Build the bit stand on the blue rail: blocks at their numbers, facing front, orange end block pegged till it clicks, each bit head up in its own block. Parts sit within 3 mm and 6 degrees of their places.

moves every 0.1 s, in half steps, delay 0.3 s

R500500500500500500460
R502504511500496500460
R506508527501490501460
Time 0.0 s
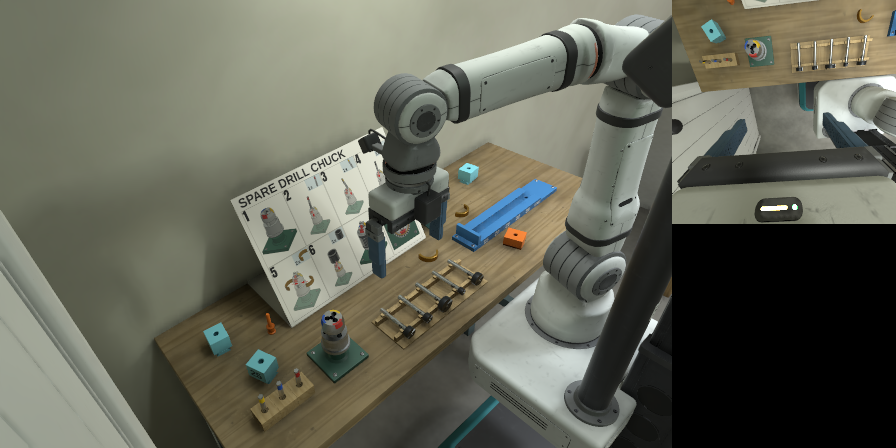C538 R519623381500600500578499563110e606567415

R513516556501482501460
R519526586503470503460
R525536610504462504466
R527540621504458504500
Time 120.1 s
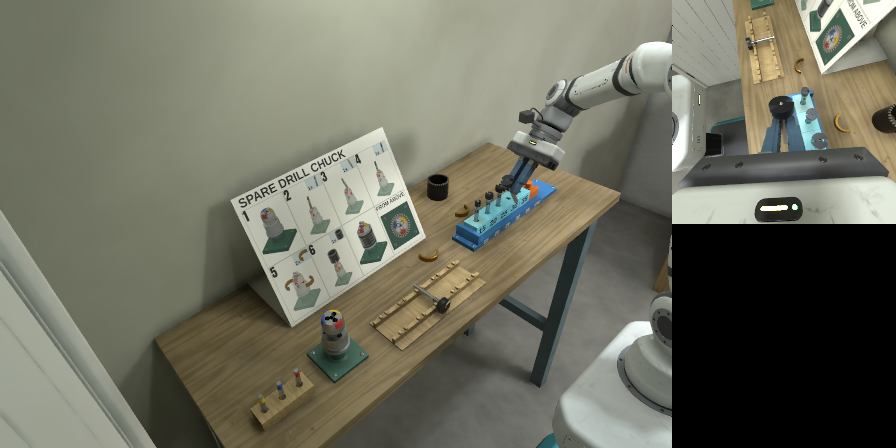C538 R591665477442574466454504589009e635575417

R520526557503556538500
R505528547504542528500
R490522528505524517500
R485514514502510509500
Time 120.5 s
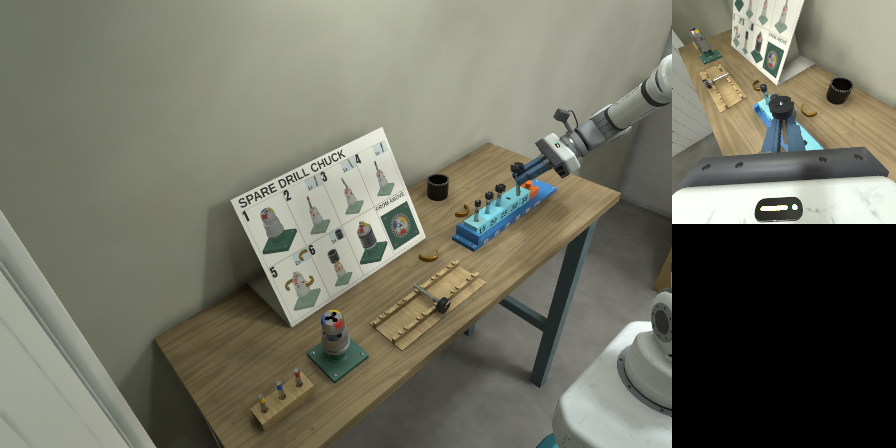C538 R599668492412547503504501600009e645578422

R487504504
R494500500500500500500
hold
hold
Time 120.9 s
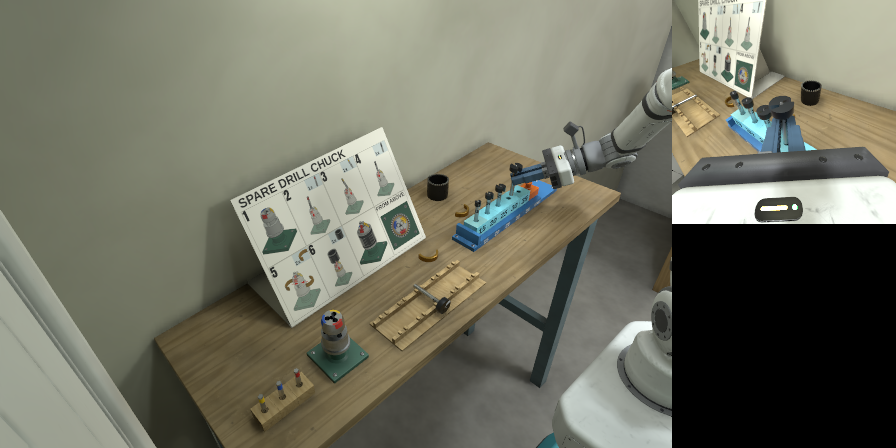C538 R598672497409537517519500598009e645580426

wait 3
R500502500
R501504501
R500510503
R500514500
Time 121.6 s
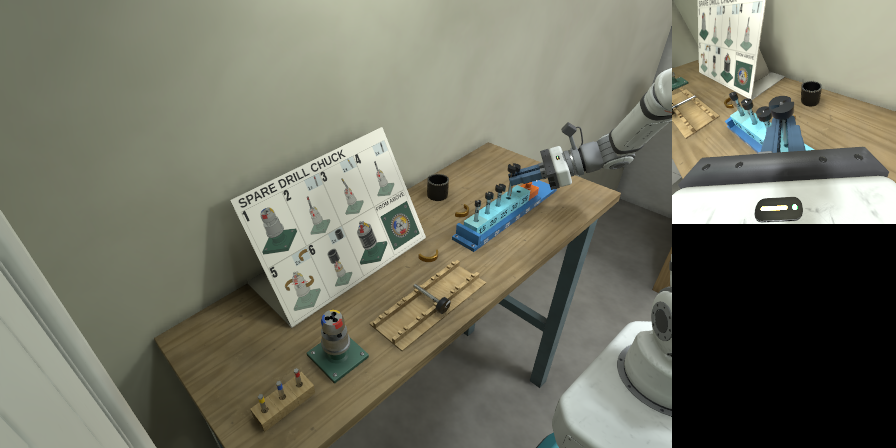C538 R597672497409537517519500598009e645580426

R500522500
R500526500
R500528500
R500528500
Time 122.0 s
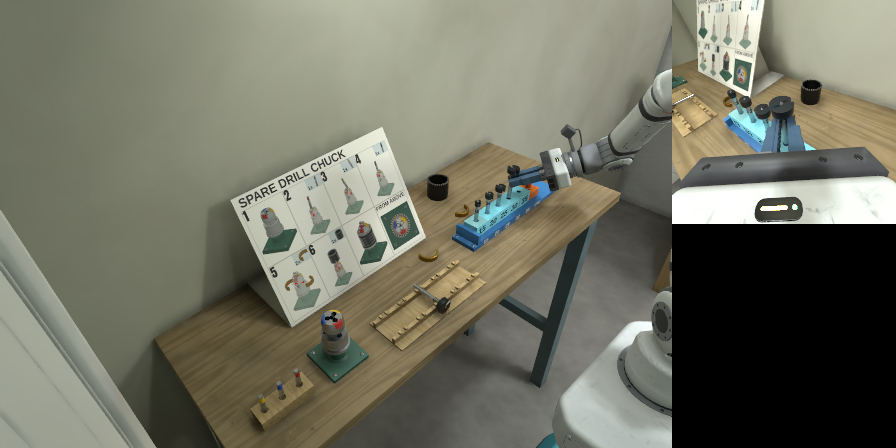C538 R597674497409537517519500598009e645580427

R500522500
R500516500
hold
hold
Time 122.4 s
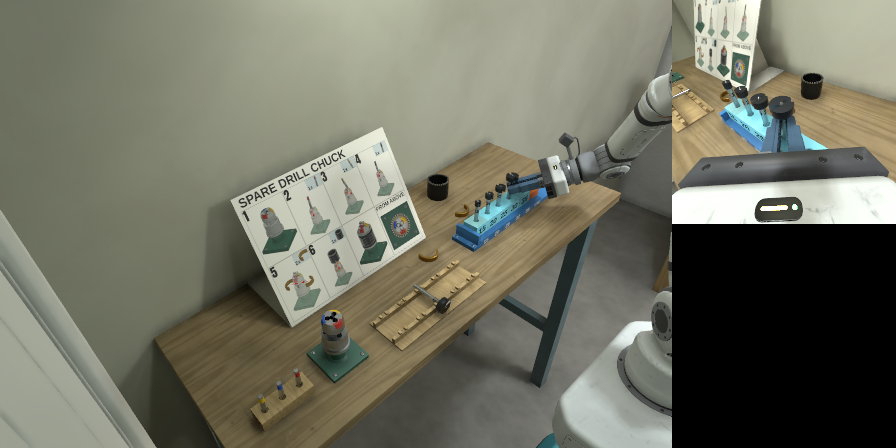C538 R597679497409537517519500598009e645583431

hold
R500500500500500500511
hold
hold
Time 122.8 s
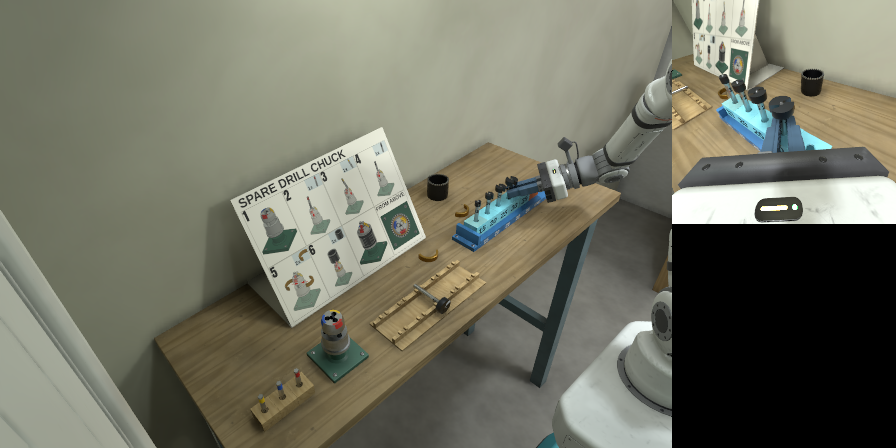C538 R597681497409537517519500598009e645584433

hold
R507496499
R516492496
R532484487500496497520
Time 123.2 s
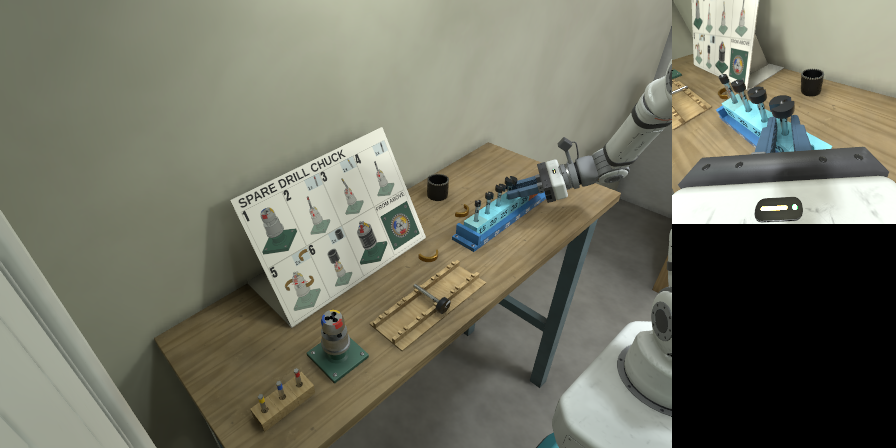C538 R597682497409537517519500598020e645584433

R547476471500490494500
R540466449499478487500
R513460426498462477500
R474462415501446466500
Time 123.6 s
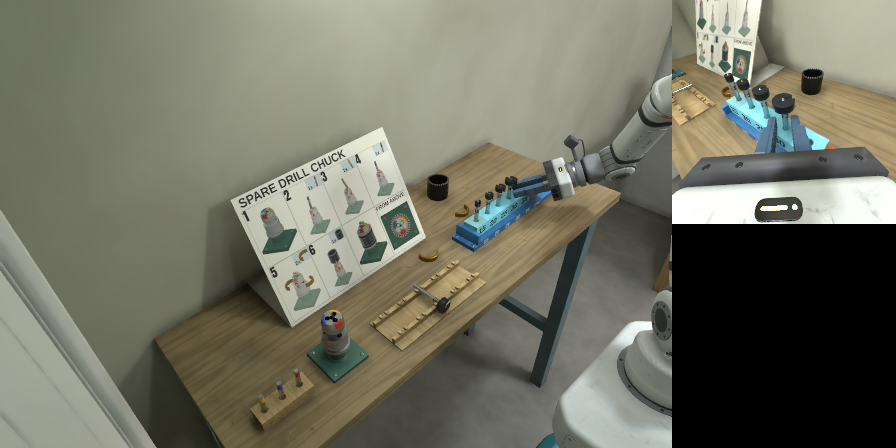C538 R601679496409538516517500599020e647583431

R438468415503436459500
R420480422507432458500
R417490424513432458500
R424500429519432461500
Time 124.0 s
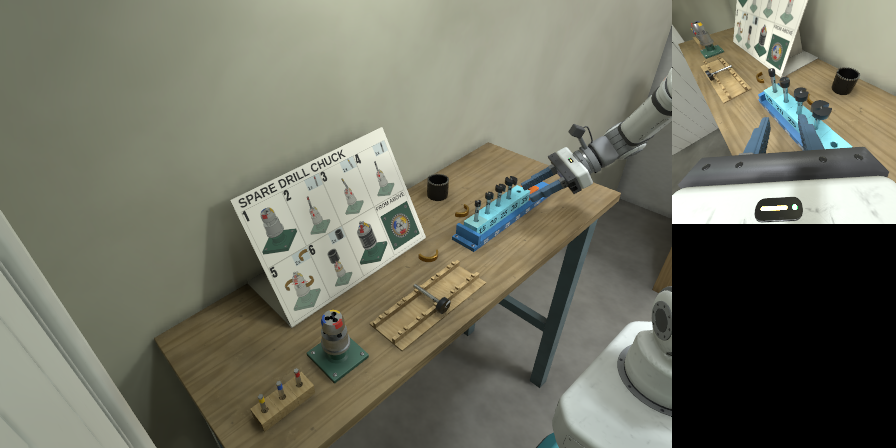C538 R602672481416554491489499599040e646577421

R431508431524434464500
R435516435527434467500
R438518435530434470500
R440520438534434475500
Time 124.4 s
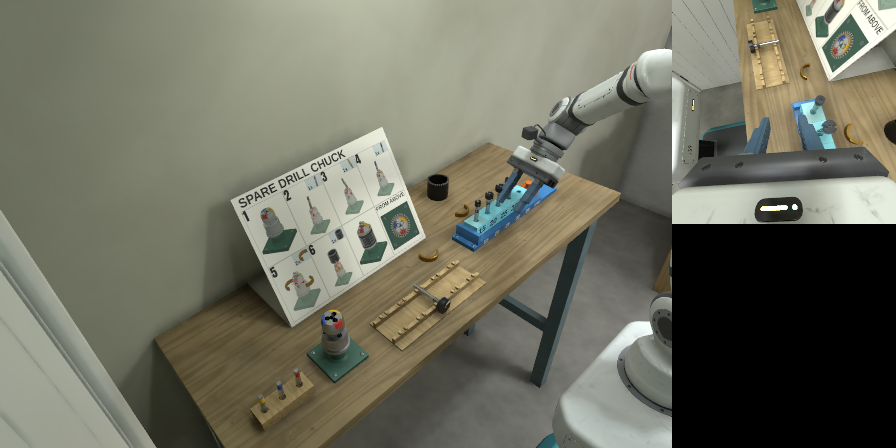C538 R586671466447577464444500583040e634573413

R442520440538434479500
R442522440540434482500
R437520441543434488500
R434520443543436493500
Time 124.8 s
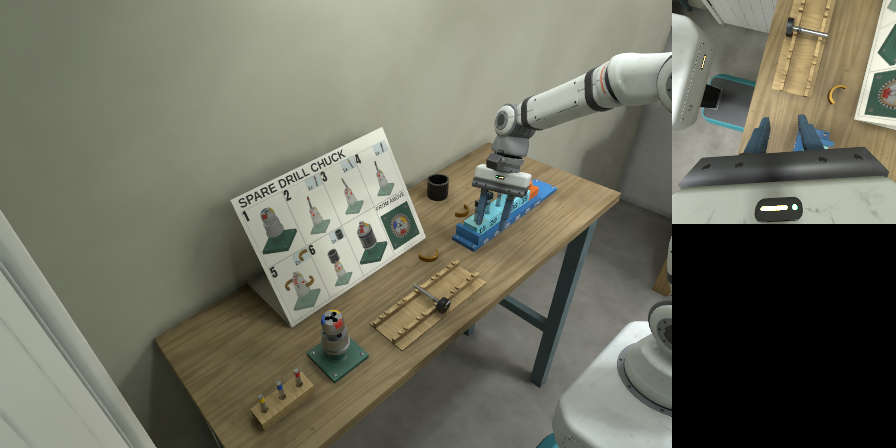C538 R573675453482592467412500548040e625572405

R434518443543436499500
R432518443542434505500
R427518442544434509500
R427520442540436514500
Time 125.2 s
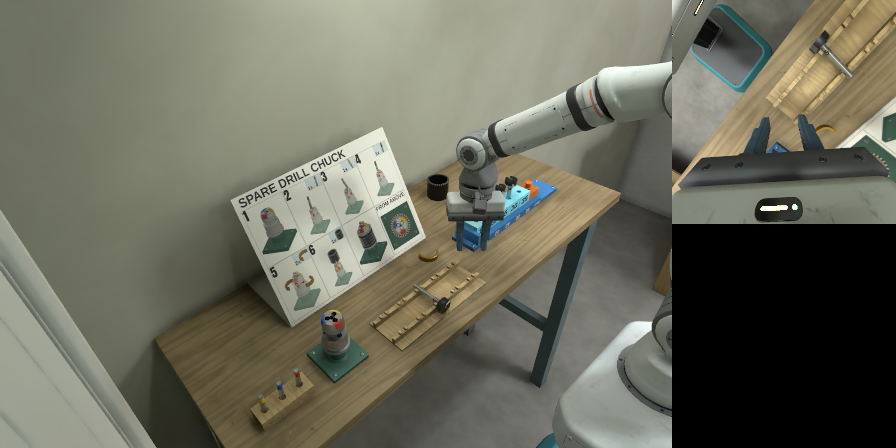C538 R558679440500600496400500497040e619570394

R427522445537438517500
R440522452529448517500
R455518463521462514500
R474512478511478509500
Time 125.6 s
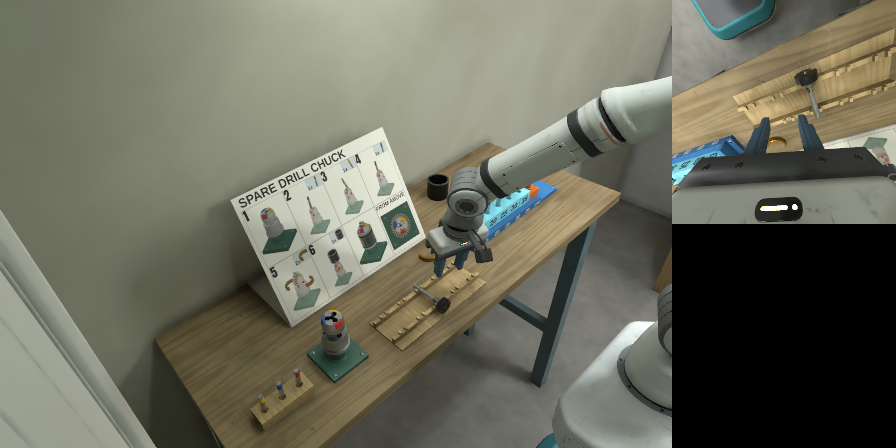C538 R544683429488597523412500452040e618569386

hold
hold
hold
hold
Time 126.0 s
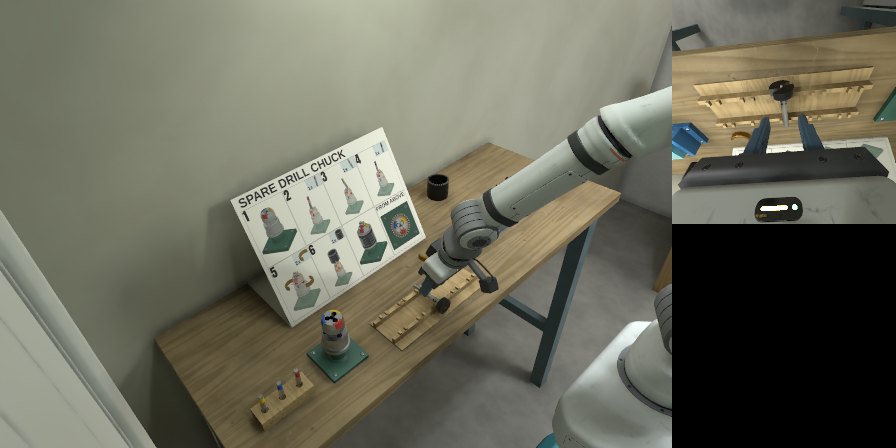C538 R537686423477593529423500437040e617570385

hold
hold
R500500503
hold
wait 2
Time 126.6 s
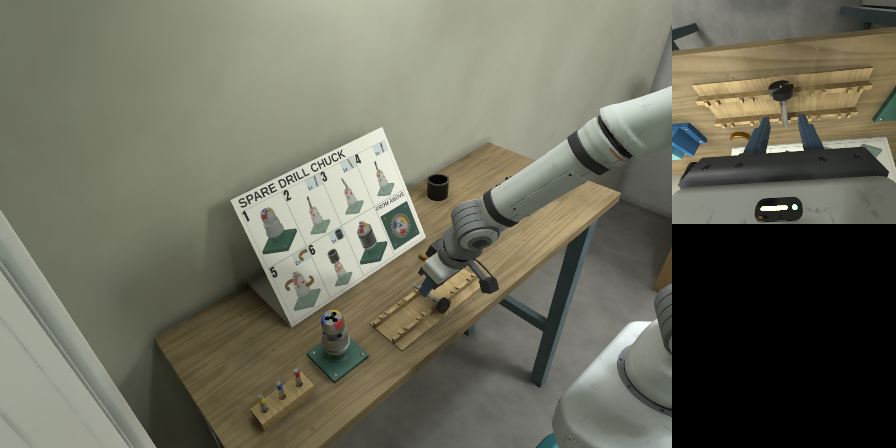C538 R537686423477593529422500437040e617570385

R500508500500500500488
R500518500
R499534499
R499540499
R500536500
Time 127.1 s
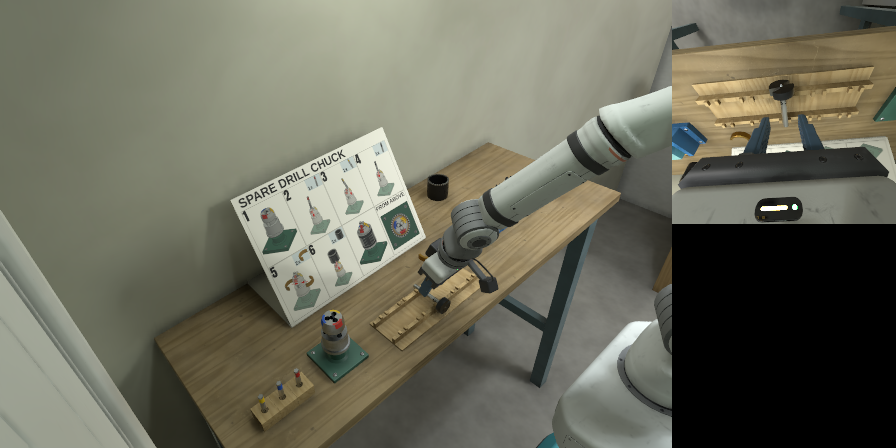C538 R537687424477593529422500437040e617570385

R500522500501500501472
R500510500
R500504500
hold
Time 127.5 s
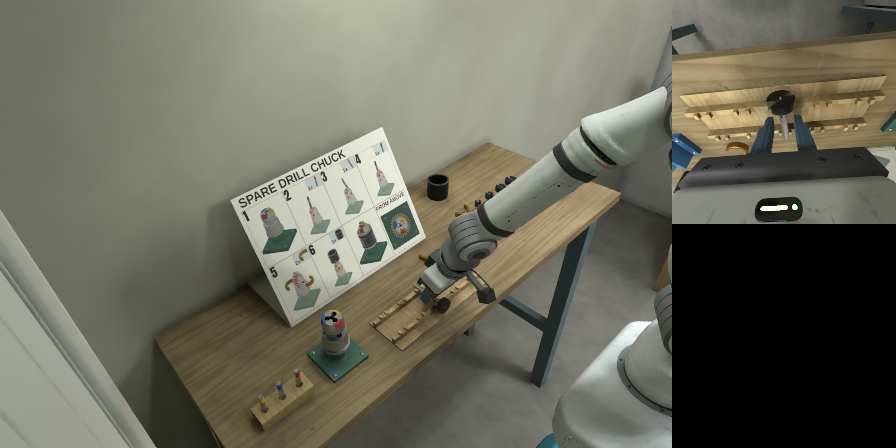C538 R537694424477593529422500437028e612571386

hold
R501488501
R505470506499504499500
R519448518492516494500
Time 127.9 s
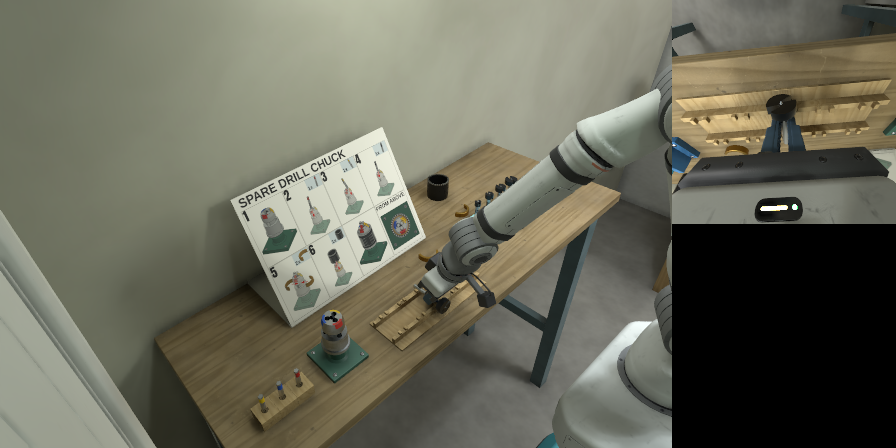C538 R537695424476593529422500437009e611572387

R538436530485530489500
R559440549474546486500
R577452563465558483500
R583466570460566486500
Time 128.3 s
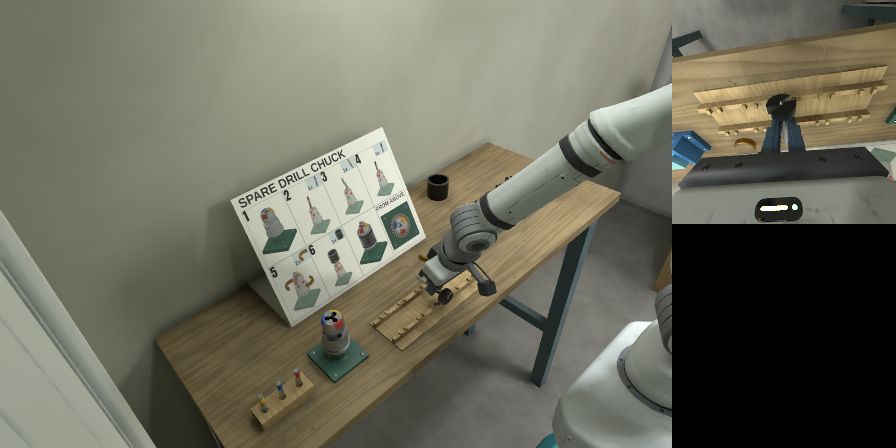C538 R541686427482595527416500445009e617570386

R582472571459568488500
R581476570458570493500
R578478570456570497500
R575478573456570505500
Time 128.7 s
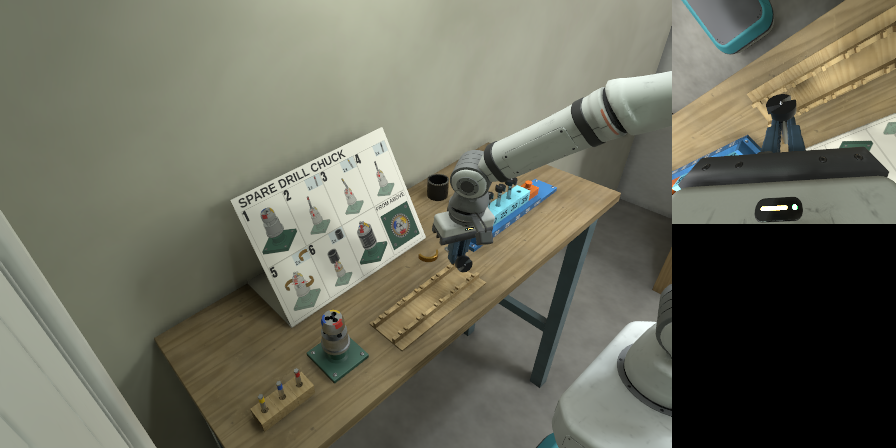C538 R554679438497600508402499480009e621569389

R575476573458568511500
R572474572460568515500
R571476574462568518500
R568476576465568524500
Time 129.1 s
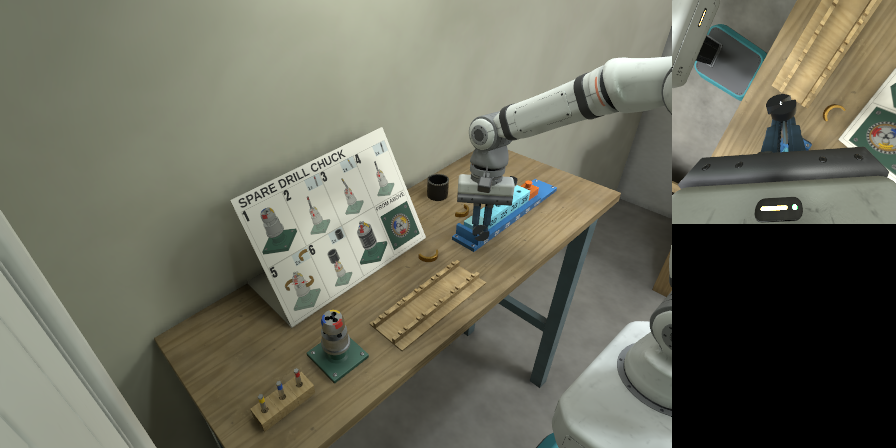C538 R570674452493597479404499529009e622571399

R567474579469566528500
R567474579472566534500
R567476582477568537500
R569482584480568540500
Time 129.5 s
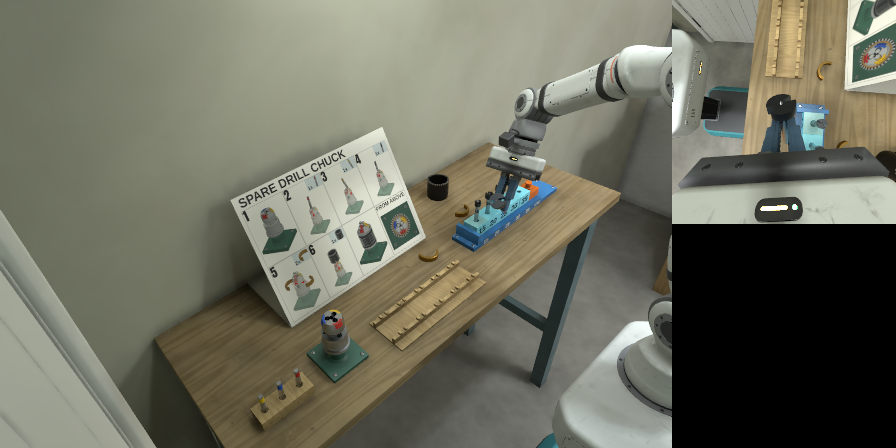C538 R584669468464586464429500571009e628573410

R567488582484566542500
R563504583491566544500
R555518583497564544500
R534530575500554538500
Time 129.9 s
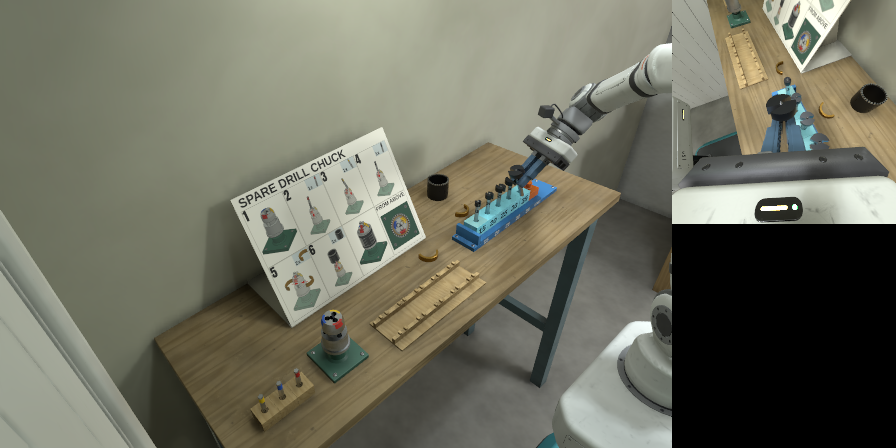C538 R598665485429566477470500595009e639575418

R512536563503542530500
R493530539502524517500
R484518518501510507500
hold
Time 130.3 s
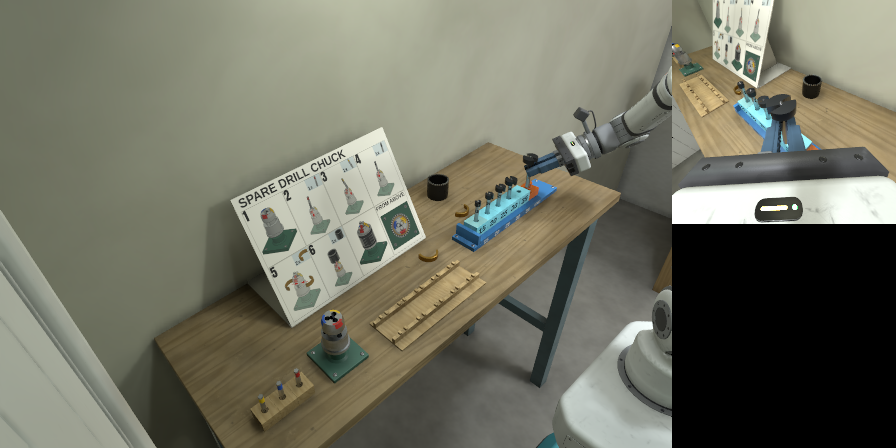C538 R607669501410542510511500599009e648580426

hold
R499498499
hold
hold
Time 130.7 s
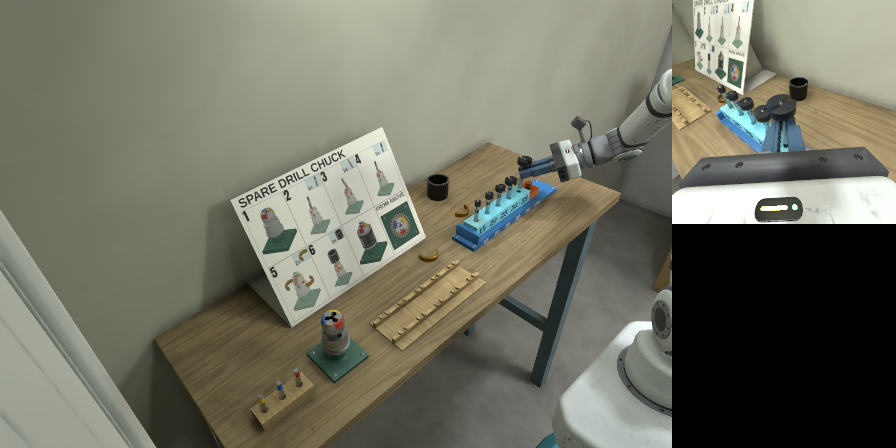C538 R605672504409538517519500598009e649583431

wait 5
R499500499
hold
hold
hold
R501500499
